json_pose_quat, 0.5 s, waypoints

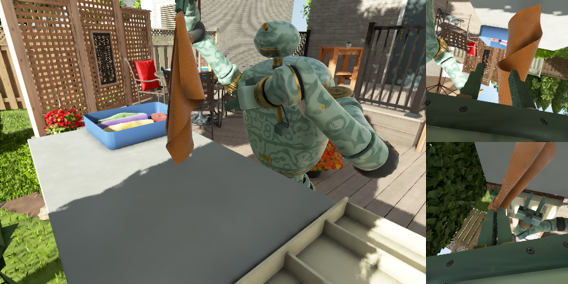R 563 -40 1303, 45 47 -76, -85 -4 -52, 4. L 527 160 1066, -15 -90 -42, 99 -17 1, 40. Base. Camera 975 620 1232, -58 -72 -39, -78 62 1
{"right": {"position": [0.563, -0.040, 1.303], "rotation": [0.343, -0.721, 0.602, -0.024], "gripper": 0.004}, "left": {"position": [0.527, 0.160, 1.066], "rotation": [0.351, 0.644, 0.542, -0.411], "gripper": 0.040}, "base": [0.000, 0.000, 0.000]}

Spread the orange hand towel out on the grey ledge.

{"right": {"position": [0.563, -0.040, 1.304], "gripper": 0.003}}
